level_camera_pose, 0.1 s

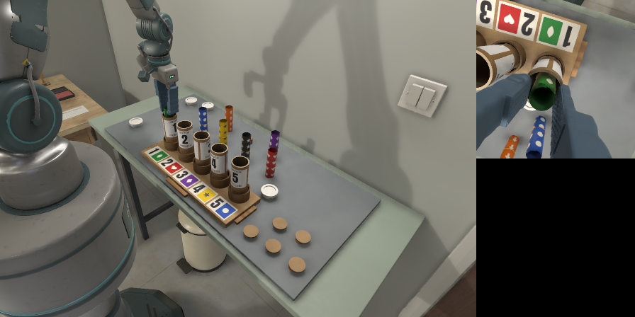R -219 488 849, 0 100 -2, -69 1 72, 28. Base. Camera 667, 2 63 77, 100 -3 0
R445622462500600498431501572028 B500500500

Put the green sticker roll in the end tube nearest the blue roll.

R445623462501600499431501572026
